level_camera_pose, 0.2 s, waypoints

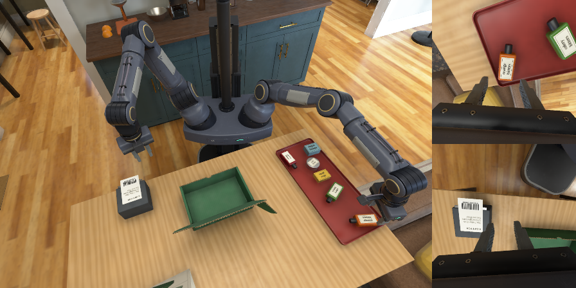R -315 689 501, 0 100 2, 87 -1 49, 35. L 501 794 300, 14 99 0, -3 0 100, 57. Base. Camera 901, -5 78 62, 100 6 0
R421672375500600502587499549035 L625699325514599500497500600057 B500500500

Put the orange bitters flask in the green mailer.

L626703325514599500496500600057
